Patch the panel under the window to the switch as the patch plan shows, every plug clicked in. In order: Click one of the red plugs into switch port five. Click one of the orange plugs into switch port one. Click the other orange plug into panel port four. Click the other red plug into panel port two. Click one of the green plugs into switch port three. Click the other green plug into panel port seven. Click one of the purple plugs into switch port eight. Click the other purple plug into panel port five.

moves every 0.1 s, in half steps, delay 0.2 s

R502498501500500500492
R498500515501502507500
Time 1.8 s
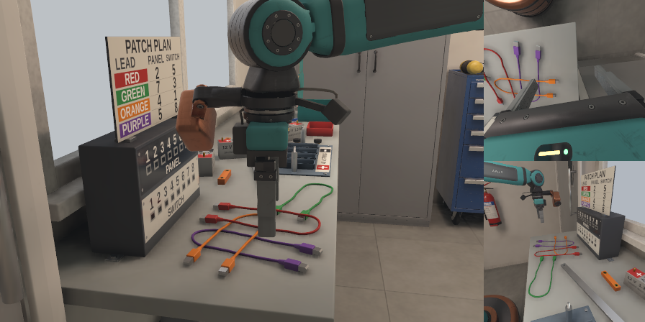C516 R507559384500600500489500401110

R492502535502504517489
R485506563503506527500
R480508585506508538488
R474512598508510543500
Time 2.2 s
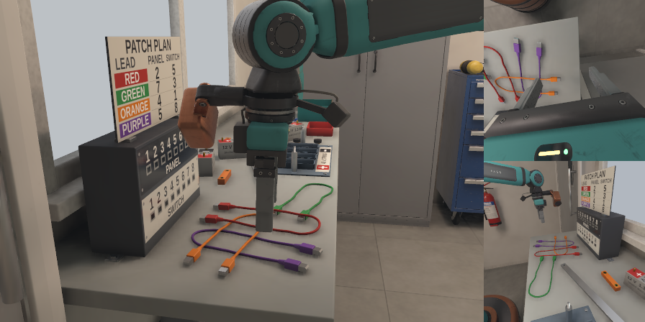C516 R506559387495600501487500401091

R474510603508512546488
R473510604510512547500
R474510607512512548488
R474508607512512548500
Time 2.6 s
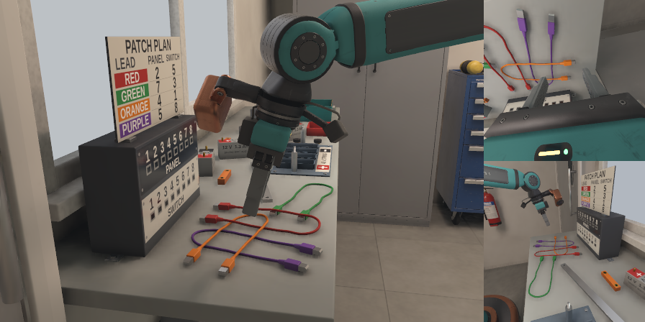C516 R502561403471596505481500402067

R474508607512510548488
R474508607512510548500
R477506606515512547492
R479504598515512543500
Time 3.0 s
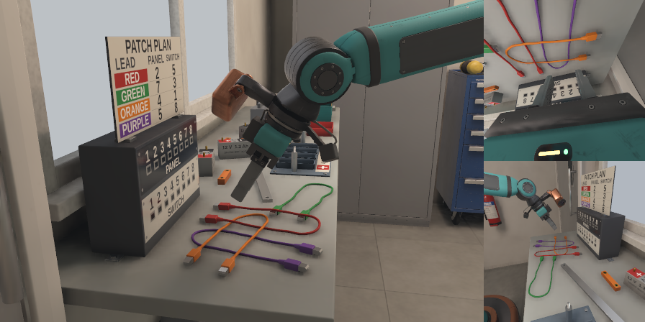C516 R496563421447583514475500403043

R482502584513510537500
R487502564511506529500
R491502545507504520500
R496500528504504514500
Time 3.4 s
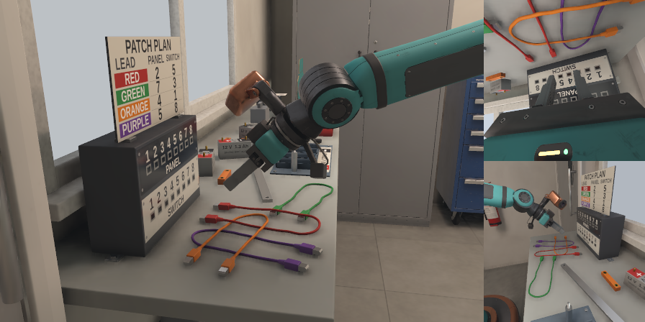C516 R493564437429567523469500405035

R498498515502502508497
hold
hold
hold
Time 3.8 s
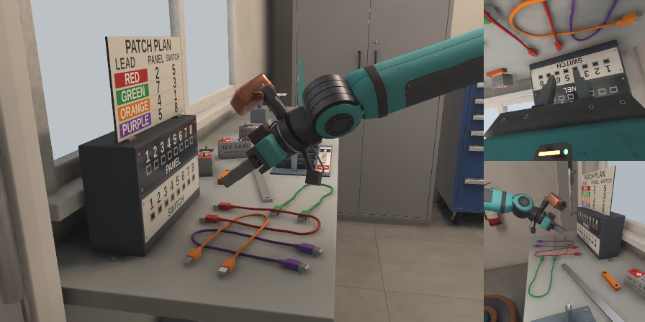C516 R491565442425561526468500405031

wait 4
R503496499
hold
hold
hold
R496516503
R490536506
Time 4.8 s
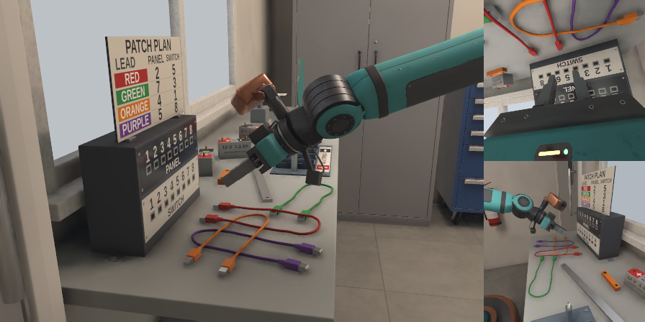C516 R492565442425560526467500405032

R483558509
R478568511
R477568512
R475566511
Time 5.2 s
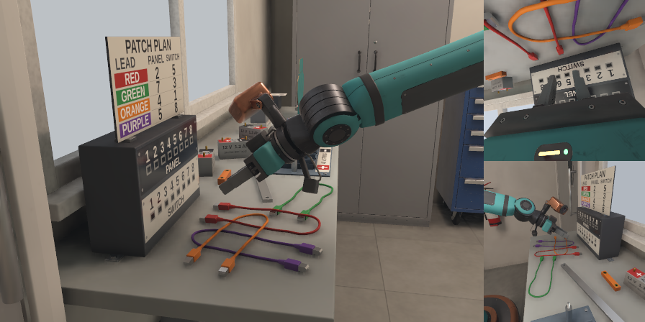C516 R490570443425561526467500405032

R476554510
R479540509
R483526506
R487518507
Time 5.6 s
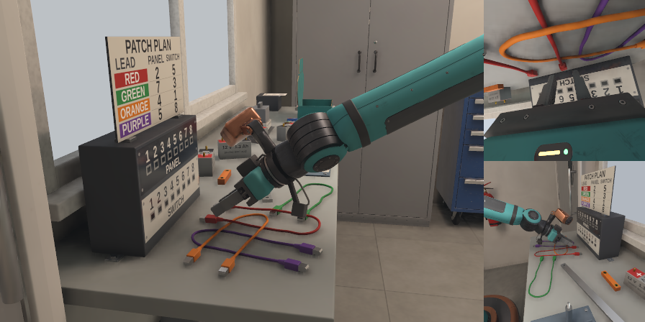C516 R485582445425561526467500405032

hold
R496504503
hold
R502498501500500500468
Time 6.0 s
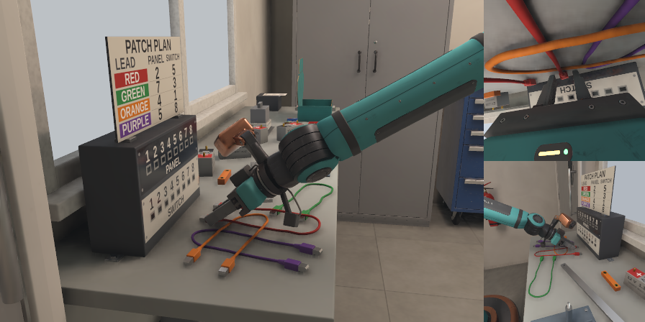C516 R483586446425561526467500405032

hold
hold
hold
hold
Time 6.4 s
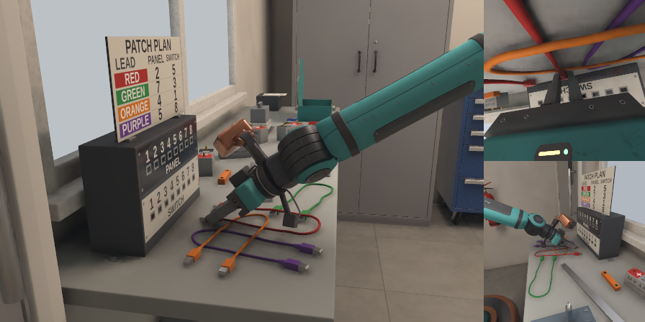C516 R482586446425561526468500405014

hold
R503470499498500495500
R502448501497500489500
R504444500493498480500
R505462498491496472500
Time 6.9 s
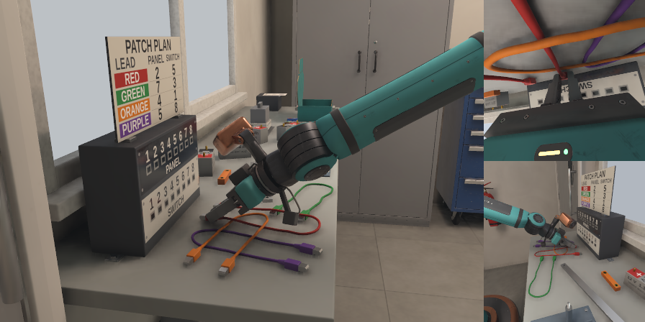C516 R482584446426562526467500405014

R507478499488494464500
R507482499486492460500
R504476500490490474500
R498468503498488499500
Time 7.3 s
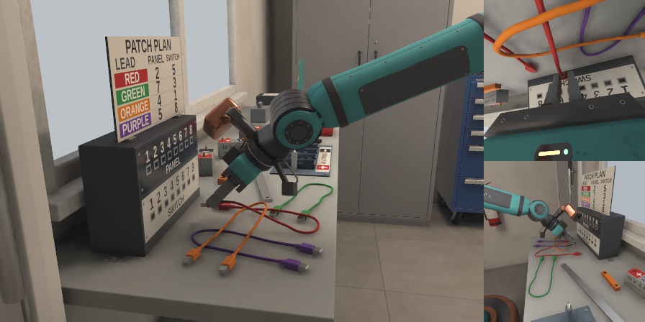C516 R483578447437575521469501405014

R494466506507488525500
R493468508510490540500
R483478509510494540500
R469492510509496533500
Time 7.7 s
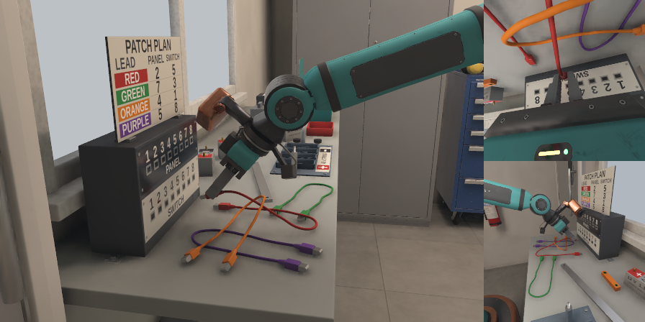C516 R483573447436575516476500403014

R460504510504498521500
R463510509
R475506507
R489502503501500503500
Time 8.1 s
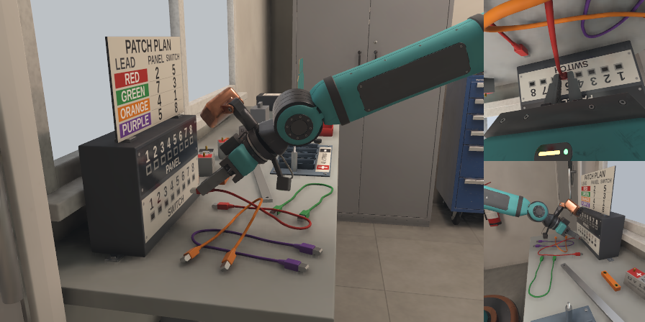C516 R477572449423562517478500402014

hold
R500498500
hold
hold
